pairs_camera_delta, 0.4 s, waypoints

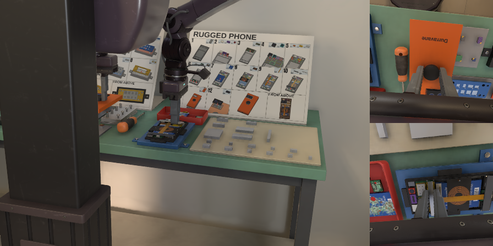R -29 -12 1284, -2 95 31, -25 30 -92, 8. L -254 -79 1270, -2 95 32, -97 -10 22, 28. Base. Camera 1283, 2 -95 -31

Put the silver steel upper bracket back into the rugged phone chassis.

R: position x=-1 y=+9 z=+3 rotation rx=+0.1 ry=+0.0 rz=+0.0 grip=-8 | L: position x=+0 y=+0 z=-1 grip=-28 | base forward=+0 left=+0 turn_left=+0.0
